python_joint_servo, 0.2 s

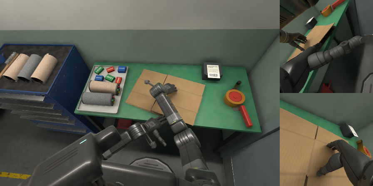R joints 42 -1 -38 63 -12 -82 68, 593 -84 27, 3 0 -100, 84 -55 2, 96, tips 17 -7 125, 21 106 124, 7 109 125, -13 107 122, -28 104 102. L joints 10 12 -50 112 5 -69 15, 335 -46 6, 5 -4 -100, -77 64 -7, 96, tips 123 -15 40, 27 -143 98, 5 -150 105, -17 -140 104, -17 -40 55. Torso joints 334. Base. Camera 32 -105 945, 51 19 -84, 17 -98 -12
right.servo_j([0.732, -0.020, -0.668, 1.102, -0.202, -1.429, 1.193])
right.gripper.move(0.096)
right.move_thumb(0.017, -0.007, 0.125)
right.move_index(0.021, 0.106, 0.124)
right.move_middle(0.007, 0.109, 0.125)
right.move_ring(-0.013, 0.107, 0.122)
right.move_little(-0.028, 0.104, 0.102)
left.servo_j([0.180, 0.206, -0.870, 1.948, 0.096, -1.198, 0.261])
left.gripper.move(0.096)
left.move_thumb(0.123, -0.015, 0.040)
left.move_index(0.027, -0.143, 0.098)
left.move_middle(0.005, -0.150, 0.105)
left.move_ring(-0.017, -0.140, 0.104)
left.move_little(-0.017, -0.040, 0.055)
torso.move(0.334)
base.move(0.000, 0.000, 0.000)

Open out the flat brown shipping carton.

right.servo_j([0.715, -0.021, -0.685, 1.089, -0.223, -1.414, 1.215])
right.move_thumb(0.018, -0.012, 0.123)
right.move_middle(0.004, 0.104, 0.126)
left.servo_j([0.186, 0.199, -0.860, 1.942, 0.089, -1.201, 0.270])
left.move_middle(-0.008, -0.160, 0.091)
left.move_ring(-0.019, -0.144, 0.098)
left.move_little(-0.017, -0.039, 0.055)
